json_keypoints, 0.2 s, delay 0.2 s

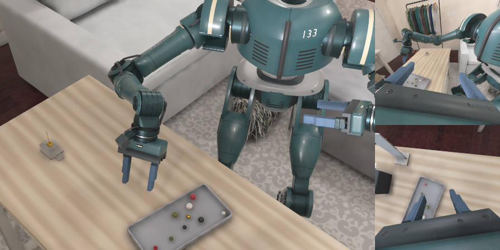R 577 -298 182, 44 -5 -90, -12 -99 0, 58. L 377 102 335, -20 -95 -24, -90 28 -33, 110. Base. Camera 1274 7 1119, -69 -18 -70, -25 97 0
{"right": {"points": [524.5, -291.8, 289.5, 581.3, -259.1, 181.6, 572.1, -336.7, 181.5]}, "left": {"points": [401.8, 216.0, 364.0, 318.8, 120.3, 313.1, 435.9, 84.0, 356.6]}, "base": [0.0, 0.0, 0.000]}

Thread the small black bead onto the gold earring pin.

{"right": {"points": [521.4, -203.3, 246.6, 572.5, -180.2, 138.7, 575.1, -219.7, 138.7]}, "left": {"points": [401.8, 216.1, 363.9, 318.9, 120.4, 313.1, 435.9, 84.1, 356.6]}, "base": [0.0, 0.1, 0.000]}
